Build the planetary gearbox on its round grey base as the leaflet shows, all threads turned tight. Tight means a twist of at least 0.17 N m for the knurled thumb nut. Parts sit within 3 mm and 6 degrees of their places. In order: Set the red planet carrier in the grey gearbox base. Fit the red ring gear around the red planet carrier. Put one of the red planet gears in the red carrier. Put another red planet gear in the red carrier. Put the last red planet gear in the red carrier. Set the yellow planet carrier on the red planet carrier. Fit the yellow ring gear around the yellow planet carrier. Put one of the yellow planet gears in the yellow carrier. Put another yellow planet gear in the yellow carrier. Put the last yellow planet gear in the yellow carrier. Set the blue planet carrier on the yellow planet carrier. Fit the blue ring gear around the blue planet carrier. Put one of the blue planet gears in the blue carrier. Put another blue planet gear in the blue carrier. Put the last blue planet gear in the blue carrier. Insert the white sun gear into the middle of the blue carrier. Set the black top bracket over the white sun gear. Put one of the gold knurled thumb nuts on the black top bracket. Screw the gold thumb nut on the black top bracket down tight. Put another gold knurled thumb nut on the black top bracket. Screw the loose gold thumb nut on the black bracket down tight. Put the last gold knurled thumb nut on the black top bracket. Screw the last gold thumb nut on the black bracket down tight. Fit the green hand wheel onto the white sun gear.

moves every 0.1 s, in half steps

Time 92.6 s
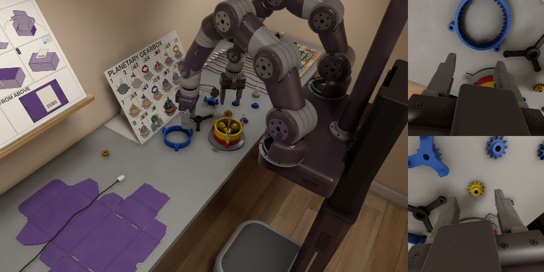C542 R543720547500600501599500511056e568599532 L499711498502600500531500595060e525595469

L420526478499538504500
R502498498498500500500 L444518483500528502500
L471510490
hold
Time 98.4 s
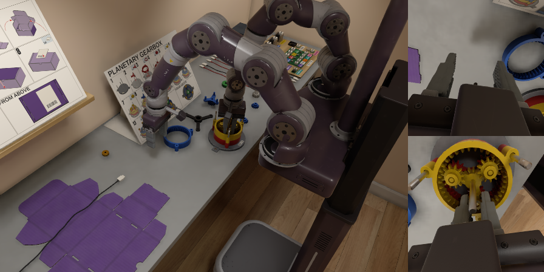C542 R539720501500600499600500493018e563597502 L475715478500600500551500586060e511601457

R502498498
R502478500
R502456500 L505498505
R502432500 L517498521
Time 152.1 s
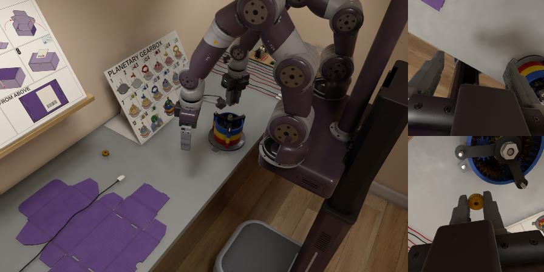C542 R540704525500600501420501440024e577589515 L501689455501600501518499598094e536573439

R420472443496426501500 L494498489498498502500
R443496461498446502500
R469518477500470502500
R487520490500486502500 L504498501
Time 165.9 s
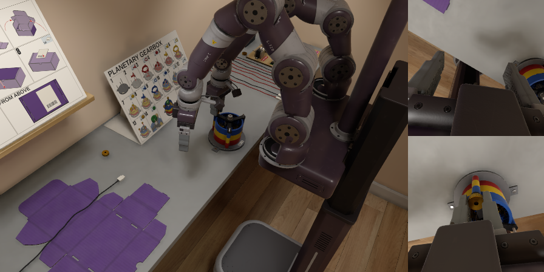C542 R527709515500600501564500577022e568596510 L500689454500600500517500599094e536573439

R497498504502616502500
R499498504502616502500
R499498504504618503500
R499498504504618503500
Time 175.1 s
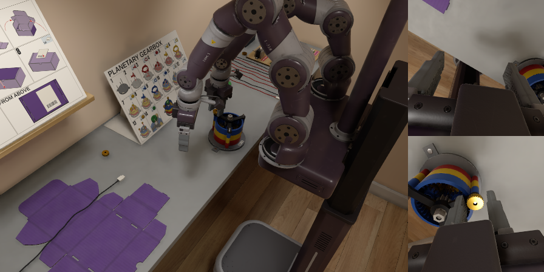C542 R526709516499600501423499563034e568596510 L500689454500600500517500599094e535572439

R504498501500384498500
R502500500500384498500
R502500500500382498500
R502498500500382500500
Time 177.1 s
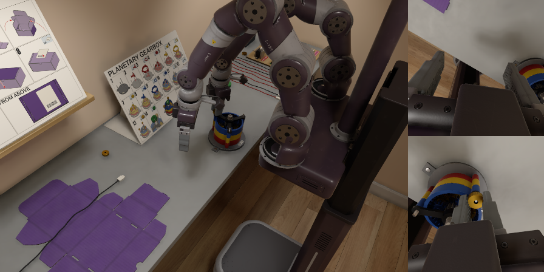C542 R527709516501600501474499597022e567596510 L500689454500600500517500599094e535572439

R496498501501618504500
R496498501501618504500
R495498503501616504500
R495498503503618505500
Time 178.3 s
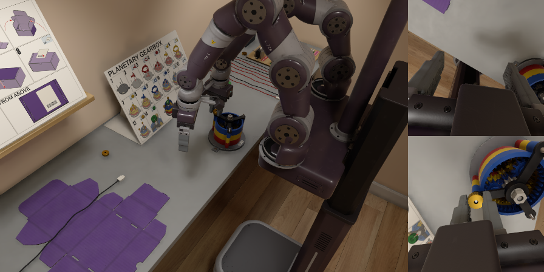C542 R526709515500600501578500437022e567596510 L500689454500600500517500599094e535572439

R501498506502616502500
R503496505502610502500
R503496505504570503500
R503496505502528500500
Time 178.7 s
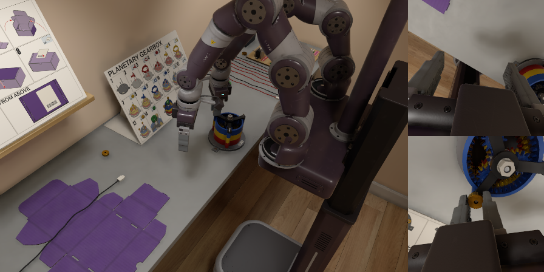C542 R526709515500600500518500402022e567596510 L500689454500600500517500599094e535572439

R504496503502506500500e506504499 Le498500500
hold
hold
hold
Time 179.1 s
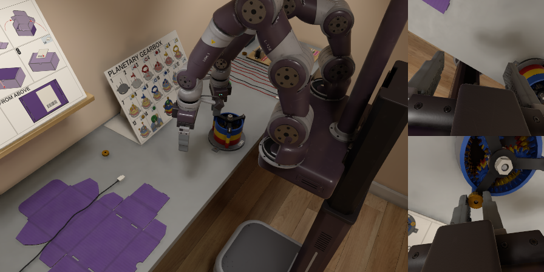C542 R526709515500600501515501401022e568596510 L500689454500600500517500599094e535572439

R504496503502454500511
R504496503502412500500
R504498503500392500500
R502500502500392498500
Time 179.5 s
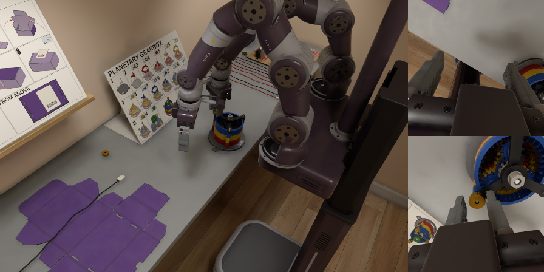C542 R526709516499600501560501420033e568596510 L500689454500600500517500599094e535572439

R502498500500392498500
R502498500500390498500
R502498500500392500500
R502500500498392500500
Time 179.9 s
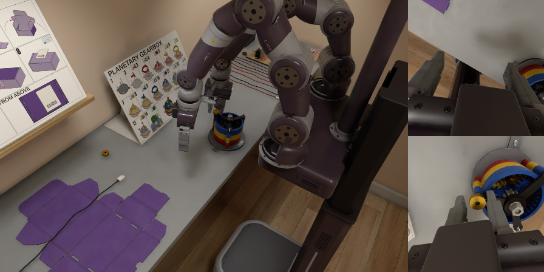C542 R526709516499600502597501476033e568596510 L500689454500600500517500599094e535572439

R502498500498394498500
R502498500500392498500
R502498500500392500500
R502498498500392500500
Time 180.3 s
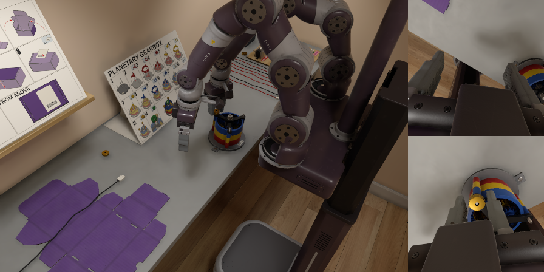C542 R526709516499600501581500559033e568596510 L500689454500600500517500599094e535572439

R502498498500392498500
R504500501500392498500
R502500500500392498500
R502498500500394500500
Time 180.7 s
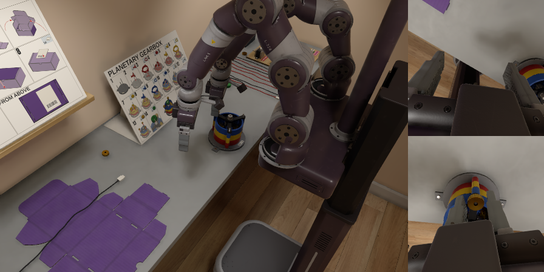C542 R526709516500600501516499599033e568596510 L500689454500600500517500599094e535572439

R502498500500394500500
R504498501500392498500
R502498500500390498500
R502498500500392498500
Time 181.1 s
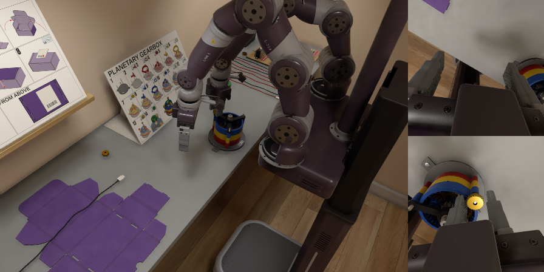C542 R526709516499600501443499582033e567596510 L500689454500600500517500599094e535572439

R502498500500392498500
R502498498498392498500
R502498498498392500500
R502500500500400500500
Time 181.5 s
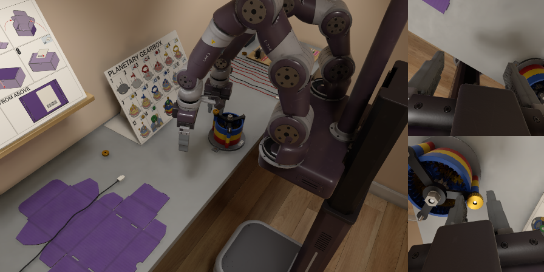C542 R526709516500600501402500518033e567595510 L500689454500600500517500599094e535572439

R504500501500434500500
R502498500500482500481
R502498500500540502500
R502498500502584502500
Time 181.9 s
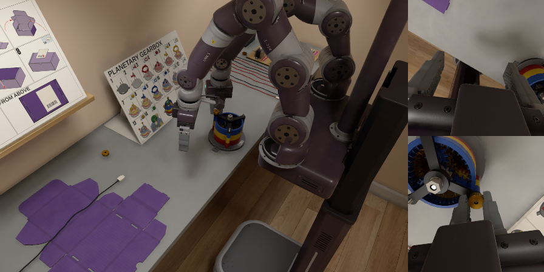C542 R527709516500600501400500494023e567595510 L500689454500600500517500599094e535572439

R500498500502608502500
R500498500500612502500
R500498502500612502500
R498498502500610502500
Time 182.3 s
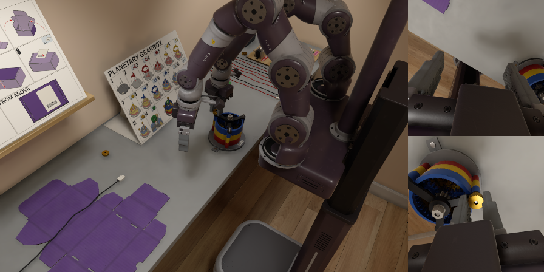C542 R527709516500600501429499570022e567595510 L500689454500600500517500599094e535572439

R498498502502612502500e506504499 Le498500500
R498498502502612502500
R498498502502612502500
R498498502501610504500
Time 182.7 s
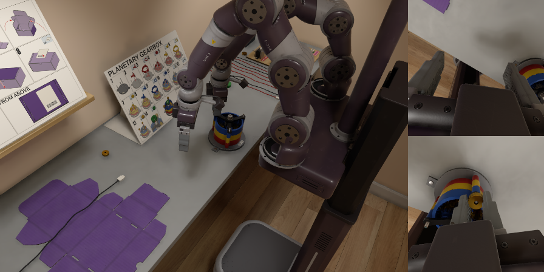C542 R527709515500600501500499600022e568596510 L500689454500600500517500599094e535572439

R498498502501610504500
R497498504502610502500
R497498504502612502500
R497498504502610502500
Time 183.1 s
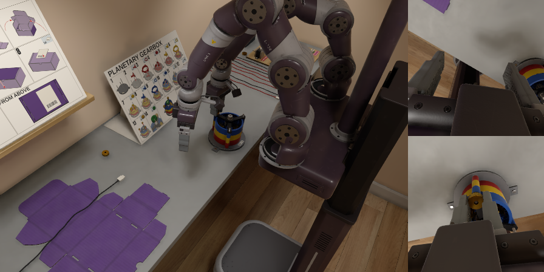C542 R527709515500600501571499571022e568596510 L500689454500600500517500599094e535572439

R499498504502612502500
R499498504502614502500
R499498504502610502500
R499496504504610503500
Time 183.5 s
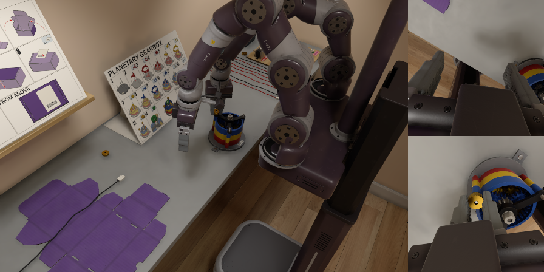C542 R527709515500600500600500499022e568596510 L500689454500600500517500599094e535572439

R499496504504612503500
R499496504503612505500
R499496504501612504500
R499496504502606502500
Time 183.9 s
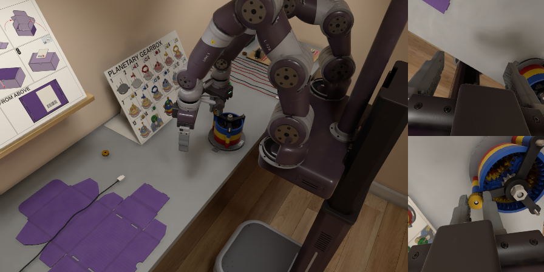C542 R526709515500600501577501436022e568596510 L500689454500600500517500599094e535572439

R500498502502568502500
R500498502502528502500
hold
hold
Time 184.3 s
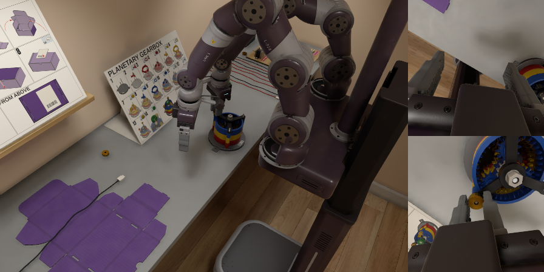C542 R527709516500600501547501411024e568596510 L500689454500600500517500599094e535572439

R500498502500518502500
R500498502500532502500
R500498502502526502500 L502498500
R500498502502512500500
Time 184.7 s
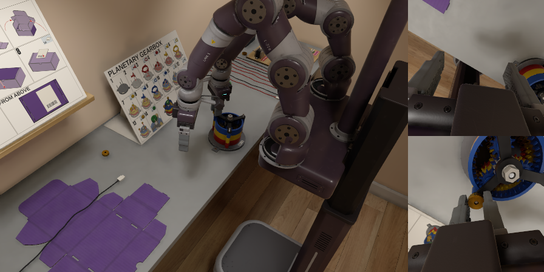C542 R526709515500600501534501406024e568596510 L500689454500600500517500599094e535572439

hold
hold
R500498502500500502510
hold
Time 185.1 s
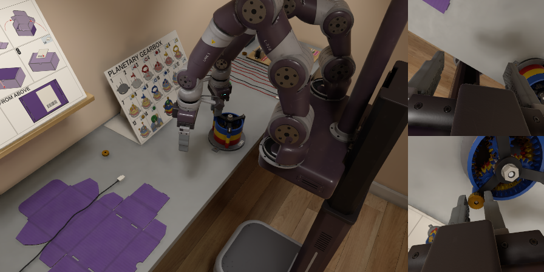C542 R526709515500600501532501405026e568596510 L500689454500600500517500599094e535572439

hold
R504498501
R504494501
R504476501
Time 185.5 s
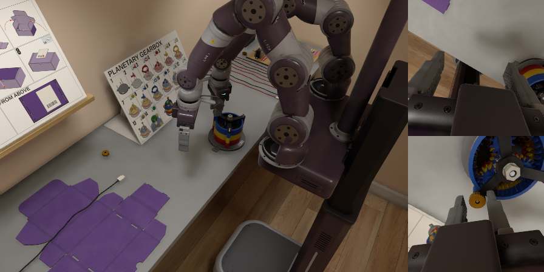C542 R526709516499600501532501405034e568596510 L500689454500600500517500599094e535572439

R506458503498496500500
R520446513498470498500
R538446528498438498500
R552458540498416500500
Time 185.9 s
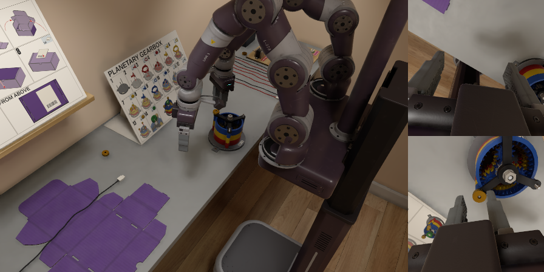C542 R530699519500600500552500414034e575589511 L500689454500600500517500599094e535572439

R559474548498406500500
R563480550500400498500
R561482550500398498500
R561482548500398500500
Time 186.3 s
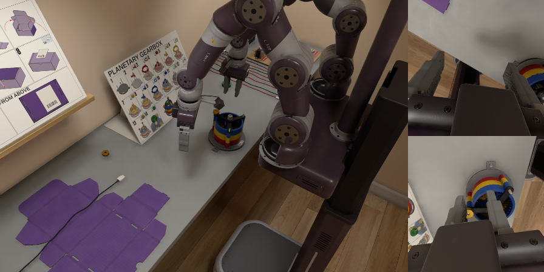C542 R540695528500600500591500459034e584583515 L500689454500600500517500599094e535572439

R561482548500400500500
R563480548500398498500
R563482548500400498500
R558482545500406498500
